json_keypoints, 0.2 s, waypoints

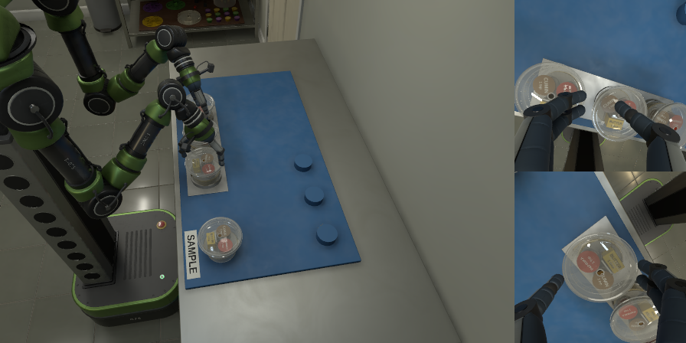R 405 -82 118, 0 0 -100, -87 50 0, 104, tips 0 -61 146, 12 60 147, -12 60 147. L 424 119 148, 25 -7 -97, 22 -97 13, 40, tips 0 29 145, 12 -28 146, -12 -28 147. Base. Camera 425 -849 985, 12 61 -78, 99 -17 2
{"right": {"points": [405.5, -81.6, 237.7, 458.9, -112.8, 117.5, 351.0, -50.9, 117.8], "thumb": [0.0, -61.4, 145.6], "index": [11.5, 60.5, 146.8], "middle": [-11.5, 59.8, 146.9]}, "left": {"points": [393.9, 128.0, 263.7, 430.1, 90.2, 151.6, 417.1, 148.4, 143.9], "thumb": [0.0, 29.2, 145.1], "index": [11.5, -27.6, 146.5], "middle": [-11.5, -28.4, 146.6]}, "base": [0.0, 0.0, 0.000]}

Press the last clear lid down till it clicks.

{"right": {"points": [405.4, -81.7, 236.4, 457.7, -112.2, 116.2, 352.1, -51.6, 116.6], "thumb": [0.0, -57.7, 146.2], "index": [11.5, 57.9, 146.1], "middle": [-11.5, 58.6, 147.5]}, "left": {"points": [394.0, 128.0, 263.7, 430.2, 90.2, 151.6, 417.2, 148.4, 143.9], "thumb": [0.0, 28.5, 145.0], "index": [11.5, -28.0, 146.5]}, "base": [0.0, 0.1, 0.000]}
